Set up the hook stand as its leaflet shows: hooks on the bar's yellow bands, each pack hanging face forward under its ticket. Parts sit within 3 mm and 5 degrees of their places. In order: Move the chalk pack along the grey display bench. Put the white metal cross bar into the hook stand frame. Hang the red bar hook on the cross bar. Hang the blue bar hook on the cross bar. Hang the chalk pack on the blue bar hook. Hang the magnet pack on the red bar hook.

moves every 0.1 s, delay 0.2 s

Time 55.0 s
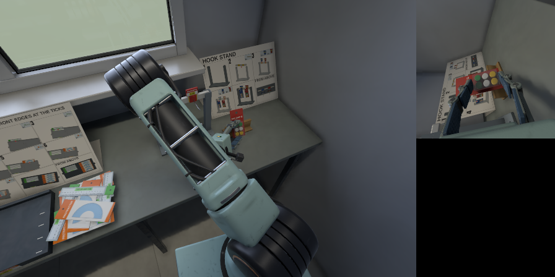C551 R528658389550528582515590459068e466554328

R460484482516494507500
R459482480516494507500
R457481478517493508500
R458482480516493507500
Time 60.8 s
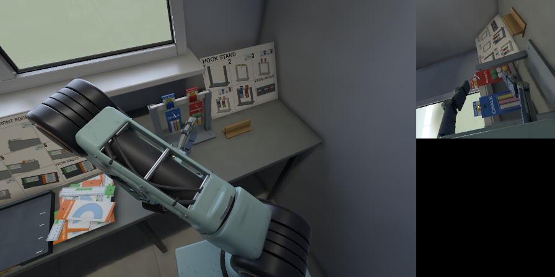C551 R484636373533495594497600506086e448553304

done
